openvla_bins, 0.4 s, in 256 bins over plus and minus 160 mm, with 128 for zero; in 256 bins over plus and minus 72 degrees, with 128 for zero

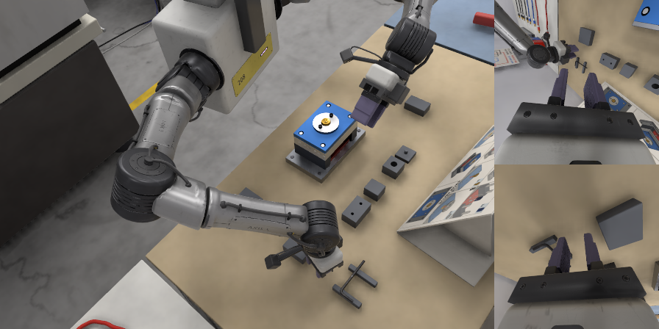R 157 215 958, 14 59 80, -48 -66 57, 27. L 244 -97 918, -46 85 26, 57 6 82, 30. Base. Camera 967, -15 -59 -80

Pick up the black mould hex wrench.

128 128 128 128 128 128 72 128 128 128 128 128 128 81 116 65 150
